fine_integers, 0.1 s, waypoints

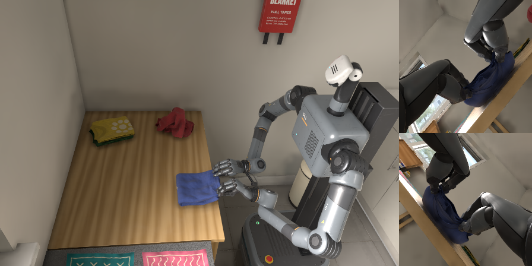R 481 -54 58, 91 -2 -41, 39 31 86, 2, tips 16 33 125, 24 51 125, 6 52 127, -13 47 121. L 484 53 62, 91 0 -42, -40 30 -87, 1, tips 17 -34 124, 24 -51 125, 6 -51 125, -13 -47 121. Base. Camera 774 913 1156, -15 -75 -65, -99 13 8
48149,-5434,5793,12295,16799,7770,183,1600,3303,12548,2382,5112,12512,560,5161,12675,-1259,4740,12126,48353,5284,6150,-12368,16884,-7962,72,1688,-3378,12412,2384,-5133,12520,560,-5067,12474,-1258,-4718,12086,0,0,0

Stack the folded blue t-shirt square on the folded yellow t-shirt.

48163,-5471,5933,12250,16704,7841,0,1895,5746,11739,2281,4002,12110,560,4217,12204,-1288,4761,12119,48319,5240,6246,-12266,16769,-8042,0,2181,-7051,10651,2180,-2896,11458,560,-4051,11915,-1227,-4786,12085,-80,0,0
